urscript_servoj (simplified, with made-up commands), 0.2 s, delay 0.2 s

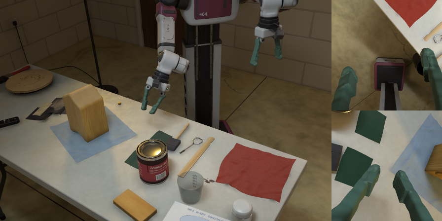R joints 27 11 90 -18 -100 35, 513 -376 135, 30 -48 -83, -63 -75 21, 23. L joints 91 10 25 -163 108 -149, 602 61 334, 9 0 -100, 30 -95 3, 100. Torso joints 742. Camera 1702 -458 908, -83 10 -55, 16 98 -6
right: servoj([0.4765, 0.1942, 1.5730, -0.3228, -1.7368, 0.6189])
right: rq_move(196)
left: servoj([1.5825, 0.1807, 0.4415, -2.8408, 1.8811, -2.5942])
left: rq_move(0)
set_torso([0.742])

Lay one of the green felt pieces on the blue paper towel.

right: servoj([0.5320, 0.2460, 1.5733, -0.1420, -1.7374, 0.7787])
left: servoj([1.5823, 0.1807, 0.4423, -2.8406, 1.8822, -2.5938])
